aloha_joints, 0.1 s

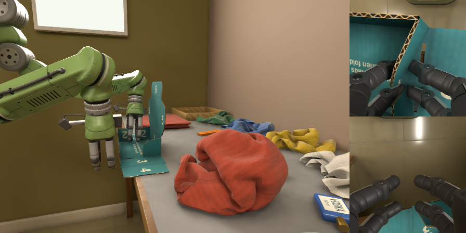R joints 9 -19 33 98 140 146 30, 405 -176 34, 4 28 -96, 0 96 28, 16, tips 18 -16 146, 18 15 146, -18 16 146, -18 -16 147. L joints -2 6 35 60 69 -134 -32, 512 101 17, -10 -31 -94, -6 95 -31, 0, tips 18 6 145, 18 -7 146, -18 -7 146, -18 5 144. Torso joints 768. Base. Camera 427 -741 241, 30 94 -16, 95 -30 0
[-0.040, 0.102, 0.605, 1.052, 1.197, -2.335, -0.550, 0.00, 0.018, 0.006, 0.145, 0.018, -0.007, 0.146, -0.018, -0.007, 0.146, -0.018, 0.005, 0.144, 0.155, -0.325, 0.581, 1.704, 2.439, 2.541, 0.527, 0.12, 0.018, -0.016, 0.146, 0.018, 0.015, 0.146, -0.018, 0.016, 0.146, -0.018, -0.016, 0.147, 0.768, 0.000, 0.000, 0.000]

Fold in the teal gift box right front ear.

[-0.043, 0.124, 0.577, 1.020, 1.188, -2.322, -0.559, 0.00, 0.018, -0.013, 0.134, 0.018, 0.023, 0.127, -0.018, 0.027, 0.126, -0.018, -0.024, 0.127, 0.137, -0.250, 0.549, 1.650, 2.494, 2.528, 0.565, 0.12, 0.018, -0.016, 0.147, 0.018, 0.016, 0.146, -0.018, 0.016, 0.147, -0.018, -0.016, 0.146, 0.767, 0.000, 0.000, 0.000]
